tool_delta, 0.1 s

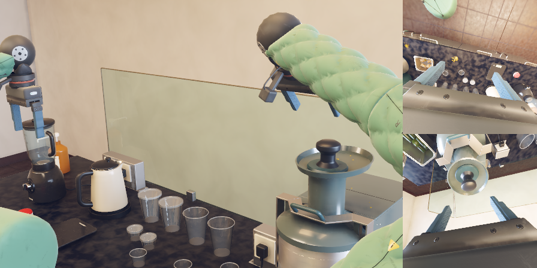R 236 244 999, 44 77 46, -72 0 69, 90. L -480 338 1241, 0 100 0, -72 0 69, 110. Camera 894, -1 28 96, 100 4 0

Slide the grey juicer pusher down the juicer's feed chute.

done
